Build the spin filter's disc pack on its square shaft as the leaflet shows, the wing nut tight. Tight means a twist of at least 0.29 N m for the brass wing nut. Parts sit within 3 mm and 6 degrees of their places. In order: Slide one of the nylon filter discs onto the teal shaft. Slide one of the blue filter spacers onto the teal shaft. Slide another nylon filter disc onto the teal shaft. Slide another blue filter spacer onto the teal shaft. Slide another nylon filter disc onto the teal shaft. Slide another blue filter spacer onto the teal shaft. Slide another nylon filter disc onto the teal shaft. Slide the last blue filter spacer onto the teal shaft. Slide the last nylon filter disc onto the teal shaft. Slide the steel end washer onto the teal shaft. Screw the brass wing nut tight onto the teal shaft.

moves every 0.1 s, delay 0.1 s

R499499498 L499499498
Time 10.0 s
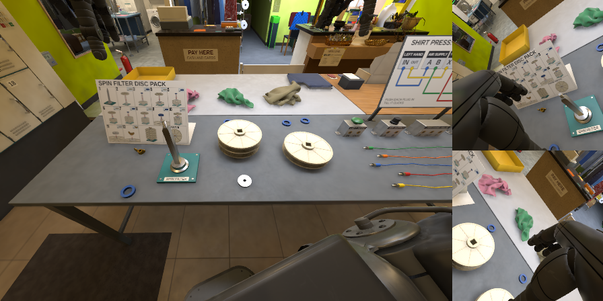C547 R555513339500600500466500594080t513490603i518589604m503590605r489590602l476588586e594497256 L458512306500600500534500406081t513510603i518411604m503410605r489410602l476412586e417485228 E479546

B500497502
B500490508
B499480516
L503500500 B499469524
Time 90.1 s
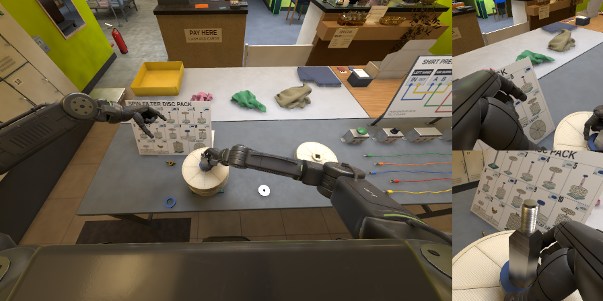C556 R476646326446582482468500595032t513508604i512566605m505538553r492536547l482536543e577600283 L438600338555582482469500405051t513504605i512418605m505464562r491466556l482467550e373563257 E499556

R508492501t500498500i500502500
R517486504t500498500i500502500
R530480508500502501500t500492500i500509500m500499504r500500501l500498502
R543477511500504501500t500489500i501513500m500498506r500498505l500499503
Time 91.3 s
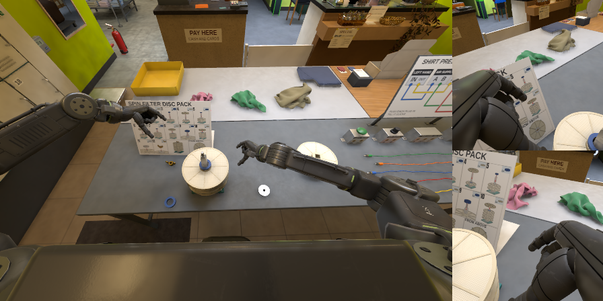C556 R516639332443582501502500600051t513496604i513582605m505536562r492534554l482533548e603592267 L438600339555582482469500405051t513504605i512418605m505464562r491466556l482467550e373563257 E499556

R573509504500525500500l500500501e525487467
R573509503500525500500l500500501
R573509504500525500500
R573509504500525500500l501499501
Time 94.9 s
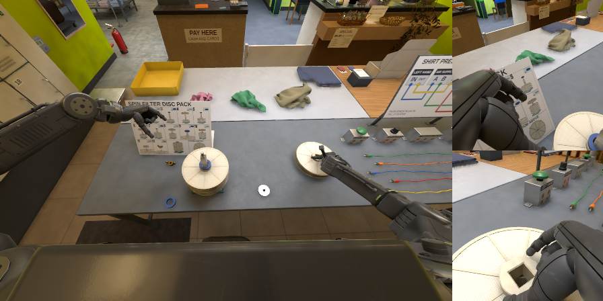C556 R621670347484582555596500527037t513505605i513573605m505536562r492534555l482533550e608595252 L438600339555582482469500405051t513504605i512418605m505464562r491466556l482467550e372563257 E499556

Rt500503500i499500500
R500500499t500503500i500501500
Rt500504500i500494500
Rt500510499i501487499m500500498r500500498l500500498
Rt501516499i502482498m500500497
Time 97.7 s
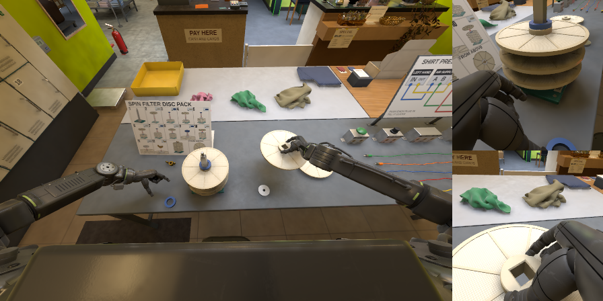C556 R561634339451582528549500587032t513509605i513569605m505538553r491536547l482535543e618579250 L425662305543582461432500426051t513504605i512418605m505464562r491466556l482467550e376582250 E499556

R437468489500472500500e492498525 L502531490
R437467490501473500500e489499529 L502518495
R436467489501473500500
R436467489500472501500
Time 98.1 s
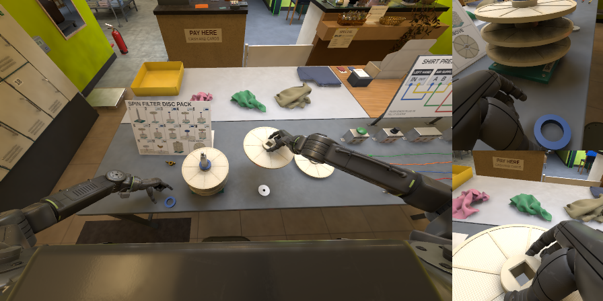C556 R544625336445582514525500597032t513509605i512569605m505538553r491536547l482535543e616578257 L425673301540582458428500431051t513504605i512418605m505464562r491466556l482467550e380589251 E499556

R435469489500472501500
R434472489500472501500
R432478489500473500500 L500499499
R431486489500473500500
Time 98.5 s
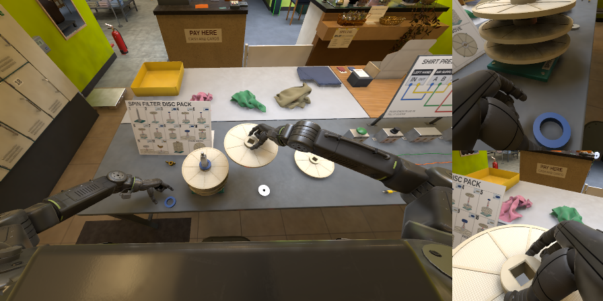C556 R521615332443582496493500600032t513509605i512569605m505538553r491536547l482535543e610580268 L426674301540582458428500431051t513504605i512418605m505464562r491466556l482467550e381590251 E499556

R430493489500473500500e457506544
R429499488501473501500e453505542
R431502488501474501500
R436503489501478501500
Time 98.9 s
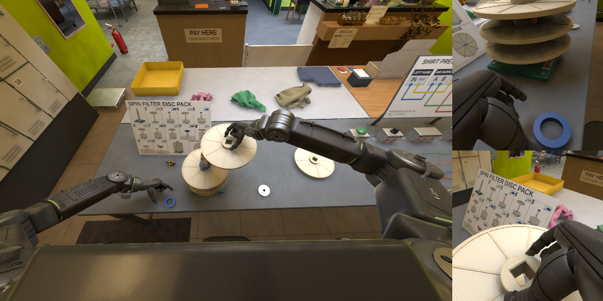C556 R499612329447582479464501593032t513509605i512569605m505538553r491536547l482535543e598582282 L426674301540582458428500431051t513504605i512418605m505464562r491466556l482467550e381589251 E499556

R445503490500484500500
R456502492500490500500
R470501493
R484500495
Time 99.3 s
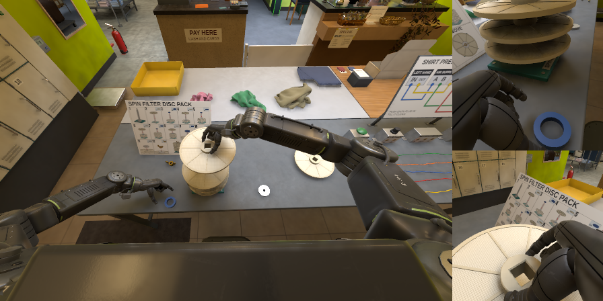C556 R480614326453582468445501584032t513509605i512569605m505538553r491536547l482535543e584584291 L426675300540582458428500431051t513504605i512418605m505464562r491466556l482467550e381589251 E499556

R494499497501500501500
hold
hold
hold
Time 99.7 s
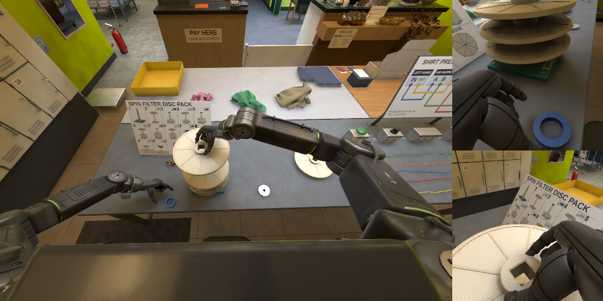C556 R476614325453582468444500583032t513509605i512569605m505538553r491536547l482535543e580585293 L426674300540582458428500431051t513504605i512418605m505464562r491466556l482467550e381589251 E499556

hold
hold
hold
R502499499
L501499500
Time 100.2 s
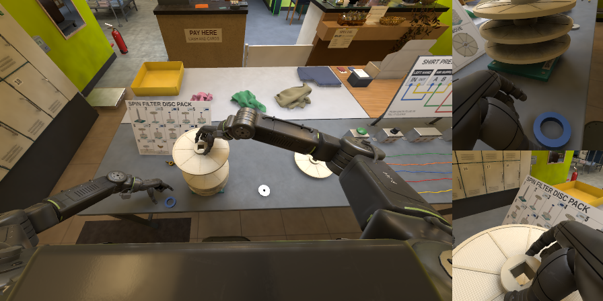C556 R476614325452582468444500583032t513509605i512569605m505538553r491536547l482535543e580585293 L426674300540582458428500431051t513504605i512418605m505464562r491466556l482467550e381589251 E499556

hold
hold
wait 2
R501501498 L505504495t500495500i500504500
R501504498 L509510492
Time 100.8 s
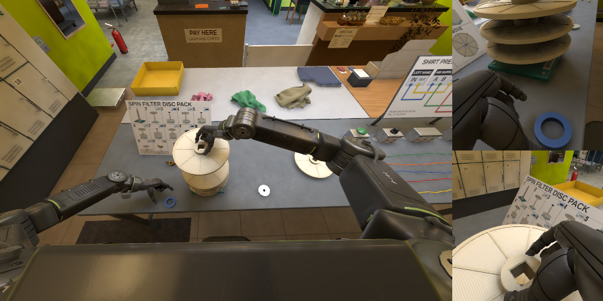C556 R476614326452582468444500583032t513509605i512569605m505538553r491536547l482535543e580585293 L426674301540582458428500431050t513504605i512418605m505464562r491466556l482467550e381589251 E499556

R501512498 L513516488i500504500
R501521498 L514520487t500496500i500504500
R501524498 L512520489t500496500i500504500
R501524498 L509517492t500496500i500504500
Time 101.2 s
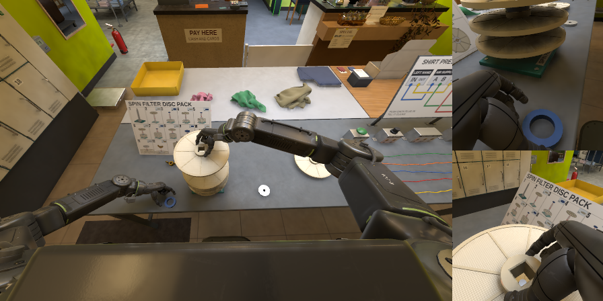C556 R476618325452582468444500583032t513509605i512569605m505538553r491536547l482535543e580586292 L429680298540582458428500431042t513498605i512424606m505464562r491466556l482467550e382592250 E499556

R501521499 L506511495t500497500i500504500
R501521499 Lt500497500i500504500
R501527499 Lt500497500i500504500
R501533499 L501500498500501500500i500504500
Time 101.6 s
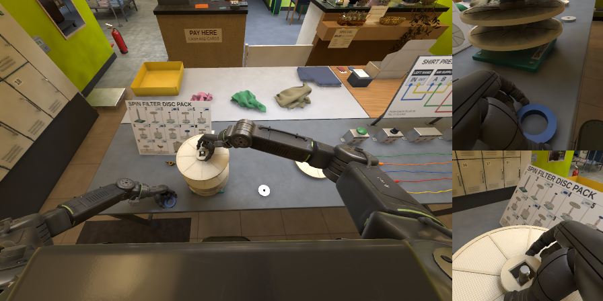C556 R476626325452582468444500583032t513509605i512569605m505538553r491536547l482535543e579590290 L431683296540582458428500431036t513494605i513428606m505464562r491466556l482467550e384595250 E499556

R501533499 Lt499497500i500504500
R501528499e496508497 Lt499497500i500504500
R501519499 L501500499500500500500t500496500i500504500
R501512499 Li500505500
